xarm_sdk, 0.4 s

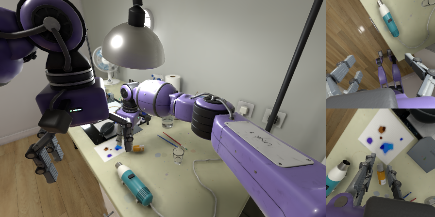R 789 -83 63, 5 17 -98, 79 -62 -6, 39. L 488 14 275, 0 0 -100, 0 -100 0, 128. Head -22 27. Camera 217 -35 513, 83 -33 -46, -37 -93 0
right.set_servo_cartesian([789.1, -83.0, 63.3, -176.2, -9.3, 51.3])
right.set_gripper_position(262)
left.set_servo_cartesian([488.1, 14.2, 274.6, 180.0, 0.0, 0.1])
left.set_gripper_position(850)
head.move(-21.9, 27.1)

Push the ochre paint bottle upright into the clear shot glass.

right.set_servo_cartesian([791.9, -78.8, 40.5, -176.2, -9.3, 49.8])
left.set_servo_cartesian([488.2, 14.3, 274.6, 180.0, 0.0, 0.1])
